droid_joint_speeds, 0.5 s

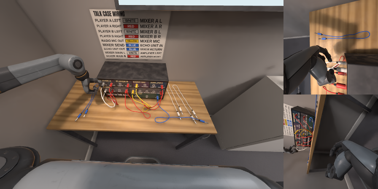R joints -53 24 -25 74 -28 68 129, 88 -146 736, 21 96 19, 87 -9 -49, 13, tips 17 26 108, 26 67 109, 6 44 75, -13 41 67. L joints 54 86 -64 96 -82 73 -32, 534 293 973, 38 -56 -73, 47 -56 68, 12, tips 18 -26 108, 26 -67 109, 6 -43 75, -13 -41 67. Torso joints 693. Base. Head 2 52. Camera 127 3 1441, 61 2 -79, 3 -100 0

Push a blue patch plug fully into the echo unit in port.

[0.00, 0.00, 0.00, 0.00, 0.00, -0.01, 0.00, 0.87, 0.000, 0.000, 0.000, 0.000, 0.000, 0.000, 0.000, 0.000, 0.000, 0.000, 0.000, 0.000, 0.09, 0.27, 0.04, 0.44, -0.13, 0.24, 1.13, 0.88, 0.000, 0.000, 0.000, 0.000, 0.000, 0.000, 0.000, 0.000, 0.000, 0.000, 0.000, 0.000, 0.000, 0.000, 0.000, 0.004, 0.00, 0.00]
